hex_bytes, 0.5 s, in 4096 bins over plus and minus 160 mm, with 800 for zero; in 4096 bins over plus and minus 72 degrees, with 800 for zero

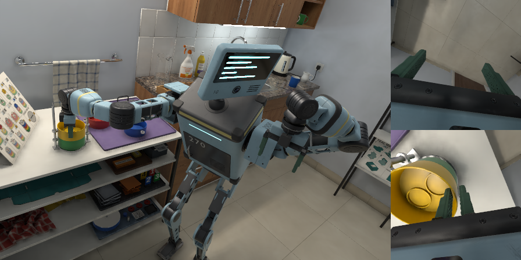R -454 815 1147, 0 100 0, 31 0 -95, 15. L 378 496 743, 0 100 0, 84 0 -54, 110. Base. Camera 921, 10 50 86, 98 -20 0

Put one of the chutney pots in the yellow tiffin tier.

8047FC2A9800800800DD5800800800800800800000800800800
